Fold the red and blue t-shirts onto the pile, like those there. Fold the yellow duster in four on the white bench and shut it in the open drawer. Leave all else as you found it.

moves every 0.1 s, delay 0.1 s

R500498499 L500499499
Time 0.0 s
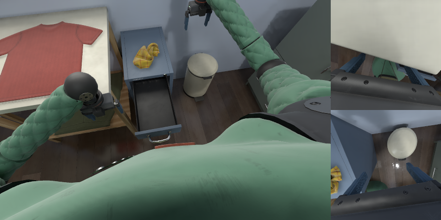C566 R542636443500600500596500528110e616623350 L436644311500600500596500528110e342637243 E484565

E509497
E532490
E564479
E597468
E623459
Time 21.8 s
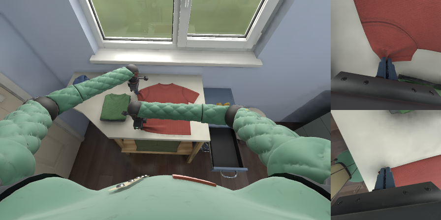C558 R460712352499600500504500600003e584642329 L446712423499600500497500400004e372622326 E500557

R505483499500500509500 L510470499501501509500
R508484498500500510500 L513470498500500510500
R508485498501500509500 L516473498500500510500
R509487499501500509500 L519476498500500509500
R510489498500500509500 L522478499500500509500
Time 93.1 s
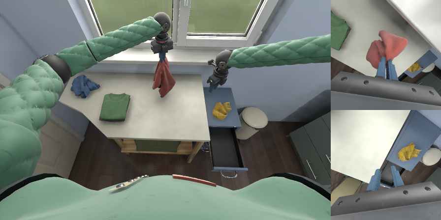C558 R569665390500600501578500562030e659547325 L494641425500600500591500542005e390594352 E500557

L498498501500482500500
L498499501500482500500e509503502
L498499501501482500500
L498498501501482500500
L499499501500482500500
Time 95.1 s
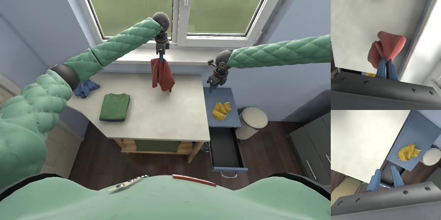C558 R569665390500600501578500562030e659547325 L493642429500600500504500600005e394603350 E500557

hold
hold
hold
hold
hold
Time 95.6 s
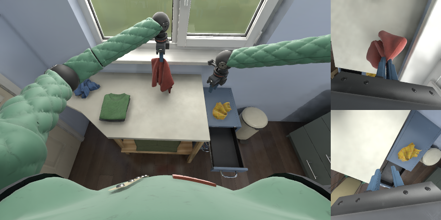C558 R569665390500600501578500562030e659547325 L493642429500600500504500600005e394603350 E500557

L499498499500499500500
hold
hold
L499498498
hold
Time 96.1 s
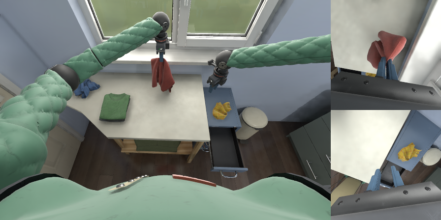C558 R569665390500600501578500562030e659547325 L493642429500600500503500600005e394603350 E500557

hold
hold
hold
hold
hold
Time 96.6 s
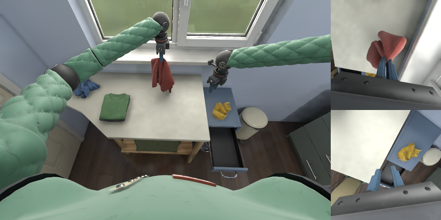C558 R569665390500600501578500562030e659547325 L493642429500600500503500600005e394603350 E500557

hold
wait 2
L499499498
L499503493502500500500
L499508486504500499500e496506495
L498513479506500499500e490510491
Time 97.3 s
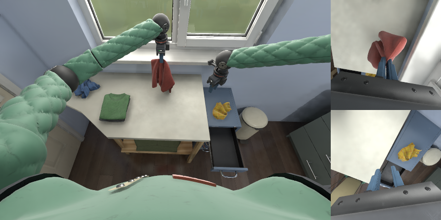C558 R569665390500600501578500562030e659547325 L493644427500600502503498600005e393604349 E500557

L498518474507500500500e488514488
L499521472507500500500
L498519474507500499500
L499522473507500499500
L498522474507500500500
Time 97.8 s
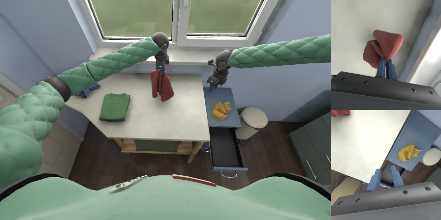C558 R569665390500600501578500562030e659547326 L492655414501599515503485599005e384611342 E500557

L499521475507500500500e492513487
L498521475506500500500e492512487
L498522475506500500500e493514486
L499523474506500499500e493515485
L498522475507500499500e494515485
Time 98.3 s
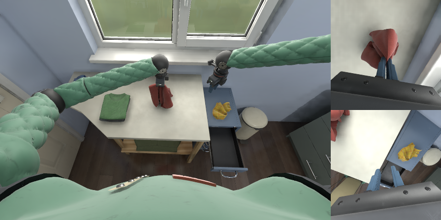C558 R569665391500600501578500562030e659547326 L492669399501596529503471596005e376620331 E500557

L498522475507500500500e496517484
L499523475506500500500e500528477
L499523475506500500500e504539467
L499523475506500500500e506543461
L498523476506500500500e507542457
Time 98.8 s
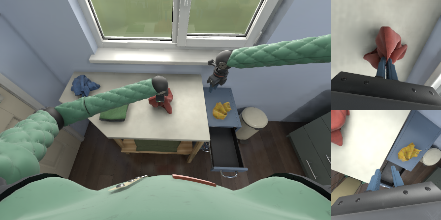C558 R569665391500600501578500562030e659547326 L492682386501592540503460592005e375637315 E500557

L498523475507500500500e508541455
L499523476507500499500e509539453
L499523475506500499500e511538451
L498522474506500500500e511532452
L498522474506500500500e508525457
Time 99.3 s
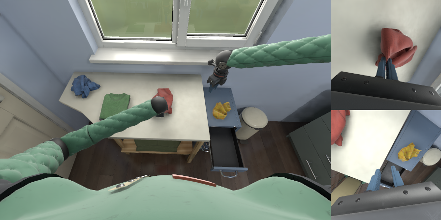C558 R569665391500600501578500562030e659547327 L491695373502587550503450587005e378657288 E500557

L499520475505500500500e509522458
L499519474505500500500
L499516477505499500500
L499513481503500500500e504510476
L499509487502500500500e509512474
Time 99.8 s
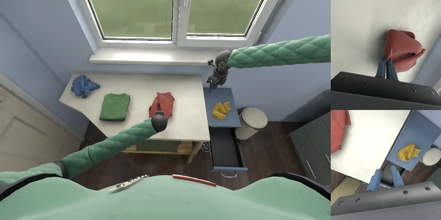C558 R569665391500600501578500562030e659547327 L491705362502583556502444583005e379664272 E500557

L499504492e508508484
L499500497
hold
hold
hold
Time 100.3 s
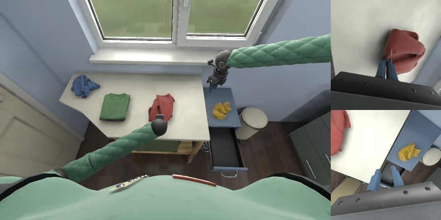C558 R569665392500600501578500562030e659548327 L491707360502582557502443582005e381667264 E500557

hold
R497499498
R495500498 L499499498500500500508
R491502497 L499498498
R487503497 L499496497500500500516
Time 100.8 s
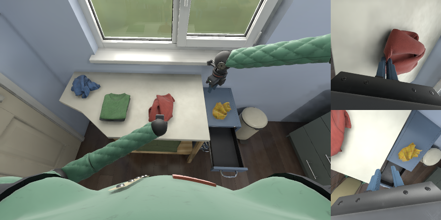C558 R568666391500600501578500562030e658548328 L491707359502582557502443582013e381667264 E500557

R483504497 L498493494499502501500
R480506497 L497489491497503502507
R477507496e481507518 L496482488496504503500
R475507496e478506520 L495478485495506503500
R478506497 L494480490494509504500
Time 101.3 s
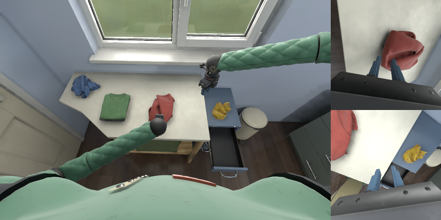C558 R558670390500600501578500562030e652551334 L490701355502585553509447584028e379667265 E500557

R482506498 L493484496494512505500
R484505498 L493485501494514505500e486487526
R485505497 L492486503494516505503e485484528
R487504498 L491487504494516505500e486483527
R487503498 L491488505494516505500
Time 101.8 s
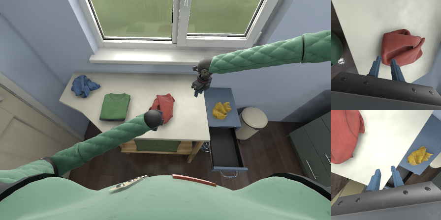C558 R549674389500600501578500562030e646553339 L486693354506590543535458584031e372659274 E500557

R487503497 L490488506494516505500
R488503498500501500500 L490488507494517505500
R490503498 L490489507494517505500
R490503497 L489490508494516506500
R490503498 L490491508494516506500e493481525
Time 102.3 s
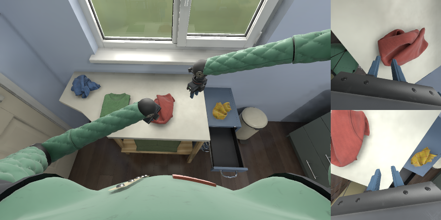C558 R543676388500600500579500561030e642556343 L481687358508595530564472572031e365650286 E500557

R490503498 L491491508494516505500e494481525
R491502498 L490492509494517505500
R491502498e487502509 L490493510494517505500
R491502498499500499500e487503509 L491494509494516505500
R491502498e488505508 L492495508494516506500
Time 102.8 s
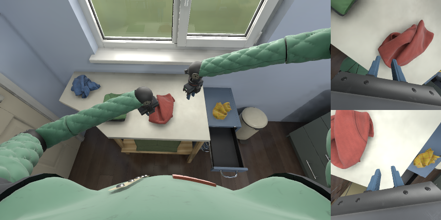C558 R538679388500600500579500561030e638557345 L476683363505598517585487550031e361640297 E500557

R491503498500500500500 L493497509495517505500
R491502498 L494497509496517504500
R492502497 L494498508497517503500
R492502497 L494498507498518502500
R492502497 L494498508498518501500
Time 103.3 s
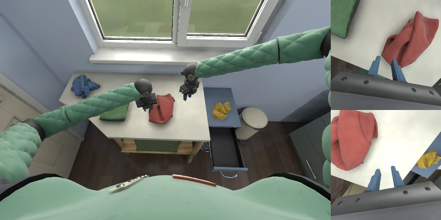C558 R533681387501600500579500561030e634559348 L473683368501600508598497520031e360633306 E500557

R491502497 L494499509498518501500
R491502498 L495499509499518501500
R492502498 L496499509499517501500
R493502498 L496498510499518501500e501488513
R493501498 L496498510499518501500e501488513
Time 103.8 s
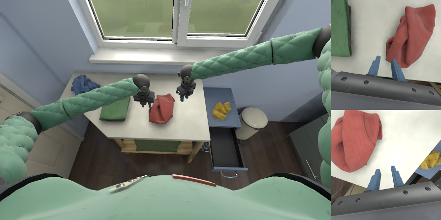C558 R529683386501600500579500561030e630561350 L470683374501600505599499485031e358627310 E500557

R492501497 L496498510499518501500e502490512
R492502497 L496499510499518501500e503491512
R493501498 L497498510499518501500
R494501498 L497498510499518501500
R495501498 L498498510498516500500
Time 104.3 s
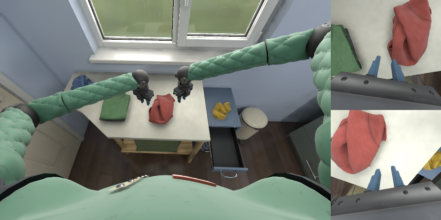C558 R524684385501600500579500561030e627562352 L468683380501600502588501452031e358620316 E500557

R495501498 L498498509499514500500
R496500498 L499498507500512501500
R497500498 L499498504500509501500
L500499502
L500499500500501500500
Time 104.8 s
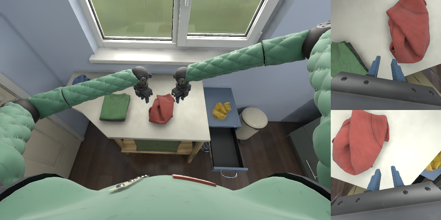C558 R522685385501600500579500561030e625564352 L467682384500600501575500434031e358617319 E500557

hold
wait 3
R501499499 L502499499
R502499499
L502499499
hold
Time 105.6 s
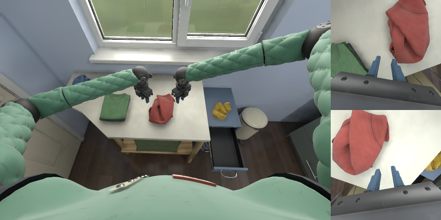C558 R522685385501600500579500561030e625564352 L467683384500600501575500433031e359617319 E500557

hold
hold
R500499502500496500500e493499504
R499499506500490500503
R497499509500486500500
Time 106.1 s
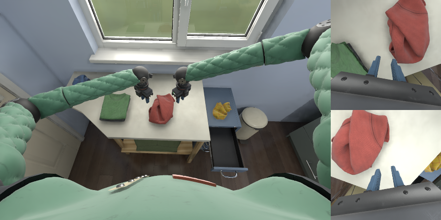C558 R522685387500600500574500567030e624562353 L467683384500600501575500433031e359617320 E500557

R496500511500483500504
R494501513500482500500
R492502514500481500500
R491503514501481500500e481502509
R490504514501481500503
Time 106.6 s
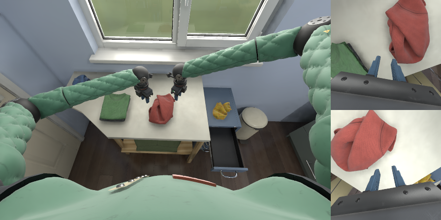C558 R519687393500600500550500587034e619563356 L468683384500600501575500433031e359617319 E500557

R488504514500481500500
R487505515500481500500
R487506515500482501500
R486507516500481501503e476510508
R486509516501481500500
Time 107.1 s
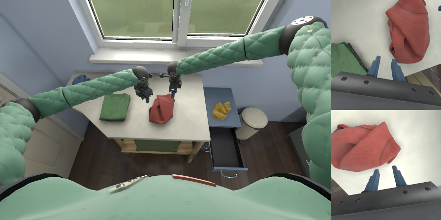C558 R511691403500600499512501599040e608565360 L468683384500600501575500433031e359617319 E500557

R485510516501482500500
R485516514500483500500
R486520513501485500500
R487521510501488500500
R490518509501491500500e475520503
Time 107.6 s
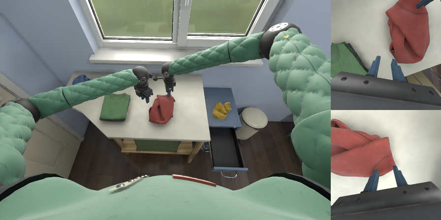C558 R504699411500600500484500599040e598571363 L468683384500600501575500433031e359617319 E500557

R495511504500495500500e483515501
Re491509500
R501498499
hold
R500499499
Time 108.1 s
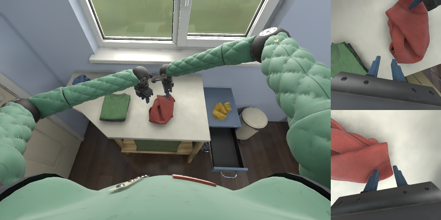C558 R501704413500600500477500597040e593575363 L468683384500600501575500433031e359617319 E500557

R499504499499502500500
R498510500498503500500
R498513500497503500500
R498511499497503500500
R499505499
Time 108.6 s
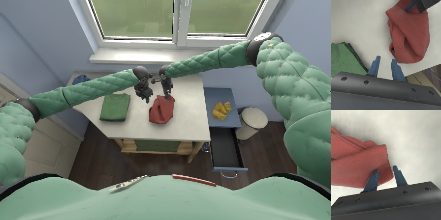C558 R500709413501600496481504598040e590579363 L468683384500600501575500433031e359617319 E500557

hold
R501499499
hold
hold
R500499499
R500500499
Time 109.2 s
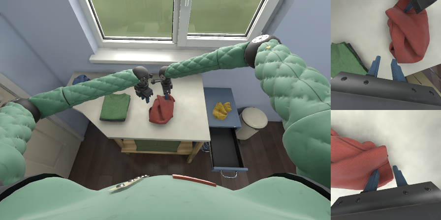C558 R500710413500600495482505598040e589581363 L468683384500600501575500433031e359617319 E500557

R501501499
hold
R501500499
R501500499500500500494
R501500498
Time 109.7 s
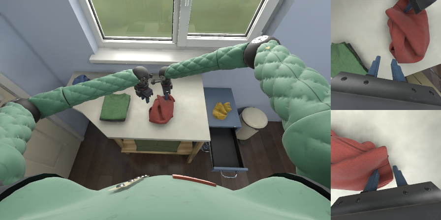C558 R500711413500600495482505598040e589581363 L468683384500600501575500433031e359617319 E500557

R501499497500500500488
R501499496
R501499497501500500492
R502500497
R502500497500501500494
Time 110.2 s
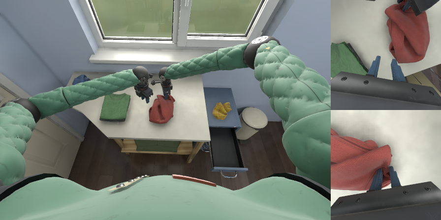C558 R500711412501600495482505598020e589582363 L468683384500600501575500433031e359617319 E500557

R501500497
R501501497500500500493
R501501495500500500493
R502501494
hold
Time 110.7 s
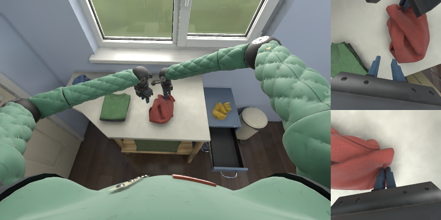C558 R500711411501600495483505598006e590582362 L468683384500600501575500433031e359617319 E500557

hold
hold
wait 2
R503488498501501500500
R507477498502502500500
R512469499503503501500
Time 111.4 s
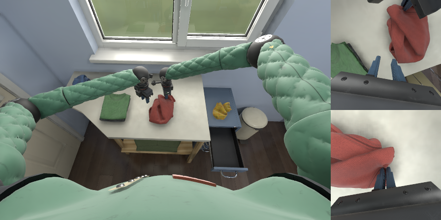C558 R501708410500600496484504599005e592580362 L468683384500600501575500433031e360617319 E500557

R517468498503504501500e518482499
R522476499503505500500e517485498
R526487498501506500500e517493496
R532494498500506500500
R537494499500506500500
